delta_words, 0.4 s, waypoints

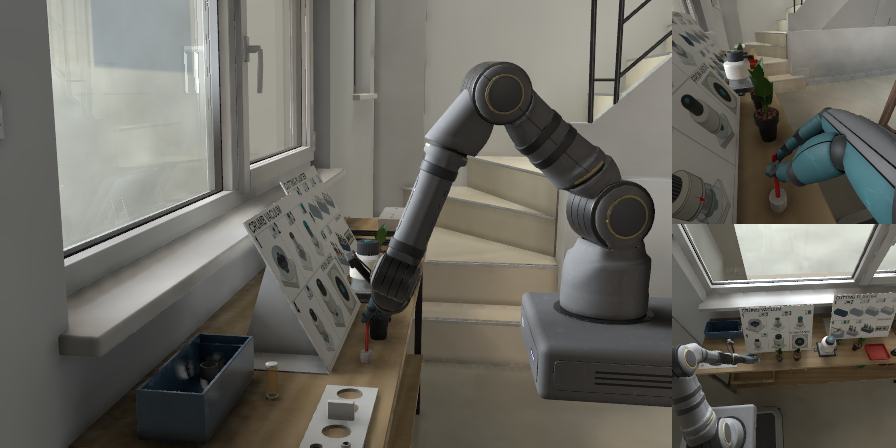R 59 402 1268, -52 69 50, 69 0 72, 0, tips 13 33 105, 13 49 106, 5 36 62. Base. Camera 487, 0 18 98, 100 0 0

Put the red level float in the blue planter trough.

R left 1 up 10 near 1 open 1t501505498i501495498m500500497 B500500500
